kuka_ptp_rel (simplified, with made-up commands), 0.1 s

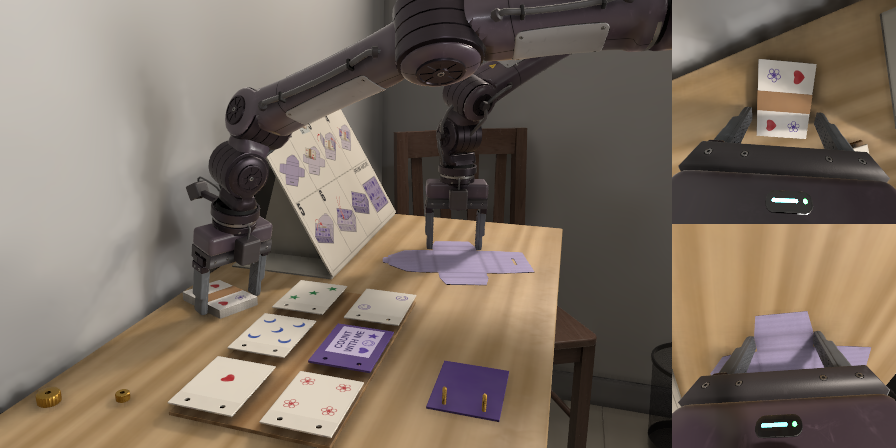R joints 92 -4 -126 62 -58 18 31, 537 13 12, 0 0 -100, -77 -64 0, 81. L joints 85 40 -121 40 -51 21 99, 637 473 18, 20 0 -98, -3 -100 0, 88. Torso joints 732. Base. Camera -109 1010 406, 66 -69 -29, -72 -69 -1

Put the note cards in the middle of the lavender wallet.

R: GRIP(78.9)
